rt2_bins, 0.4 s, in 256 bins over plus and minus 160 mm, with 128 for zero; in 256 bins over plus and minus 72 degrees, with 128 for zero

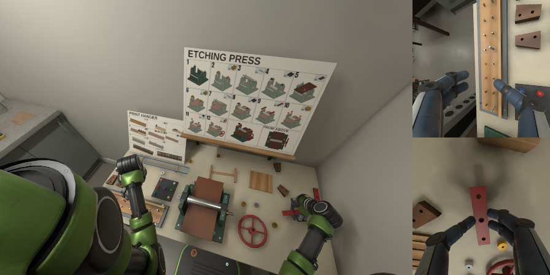R 433 -372 910, -3 -1 -100, -95 -30 3, 19, tips 0 -18 144, 12 18 146, -12 18 146. L 279 447 1017, -47 28 -84, 85 -11 -51, 43, tips 0 31 145, 12 -30 146, -12 -30 146. Base. Camera 107 19 1775, 62 17 -77, 26 -97 0

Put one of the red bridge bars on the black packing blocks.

0 105 202 173 128 128 163 246 128 128 128 128 128 128 128 128 128 128 128 128 128 128 128 167 128 128 128 128 128 128 128 128 128 128 128 128
